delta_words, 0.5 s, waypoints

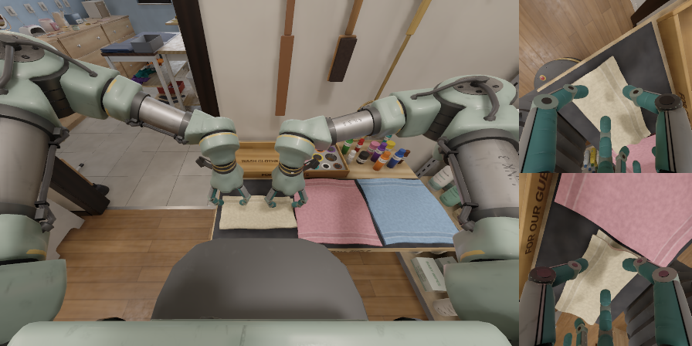R 77 465 299, 0 100 5, 0 5 -100, 58, tips 0 -37 146, 32 18 147, -32 19 147. L -88 463 306, 0 100 5, -1 -5 100, 58, tips 0 37 147, 32 -18 146, -32 -18 147. Base. Head 0 49. Camera 541, 0 75 66, 100 0 0

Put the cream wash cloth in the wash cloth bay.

R left 9 down 18 near 54 tipaway 3 close 9t500503499i497499500m503499499 L right 11 down 18 near 58 tipaway 3 close 2t500499501i499500501m501500501 B500500500
